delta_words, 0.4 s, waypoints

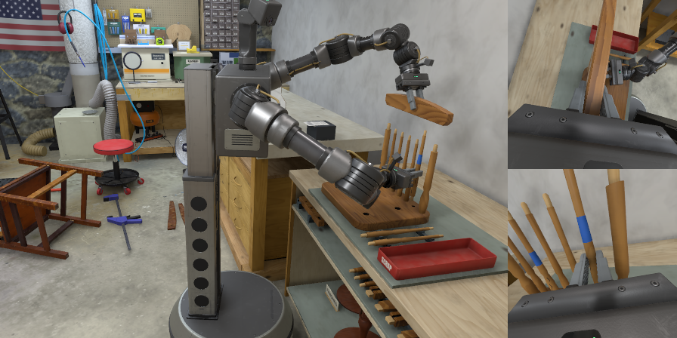R 601 494 1274, 90 0 44, 44 0 -90, 15. L 601 273 1367, 12 83 -54, -98 0 -22, 24. Base. Camera 680, 1 36 93, 100 -2 0

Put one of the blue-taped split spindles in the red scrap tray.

R left 33 near 59 tipnear 4 cw 1 tipleft 9 close 15 L up 1 tipaway 0 close 24
